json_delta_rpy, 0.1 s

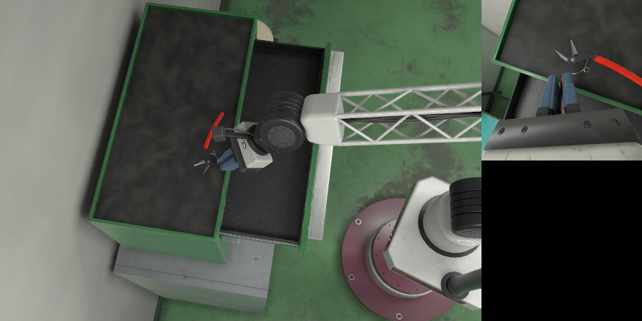R 654 314 1309, 48 48 -73, 71 -71 0, 8. Camera 423 628 2420, 18 -28 -94, -89 -46 -3

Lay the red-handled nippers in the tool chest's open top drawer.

{"arm": {"position": {"x": -17.8, "y": -12.0, "z": -0.7}, "rotation": {"roll": 0.1, "pitch": 0.0, "yaw": 1.9}, "grip": 0.00}}
